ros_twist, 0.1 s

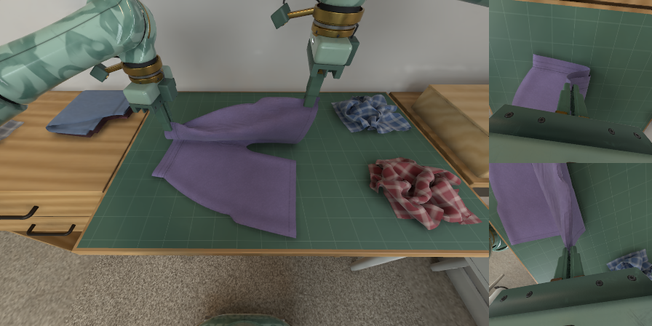R 565 -136 975, 1 1 -100, 99 -15 0, 3. L 579 191 896, 0 -1 -100, 99 -15 0, 4. Base. Head 0 52. Camera 222 0 1191, 62 0 -78, 0 -100 0

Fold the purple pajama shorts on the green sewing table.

right_twist: {linear: {x: 0.000, y: 0.000, z: 0.000}, angular: {x: 0.00, y: 0.00, z: 0.00}}
right_gripper: {position: 0.000}
left_twist: {linear: {x: 0.000, y: 0.000, z: 0.000}, angular: {x: 0.00, y: 0.00, z: 0.00}}
left_gripper: {position: 0.001}
cmd_vel: {linear: {x: -0.129, y: 0.000}, angular: {z: 0.00}}
head: {pan: 0.00, tilt: 0.00}
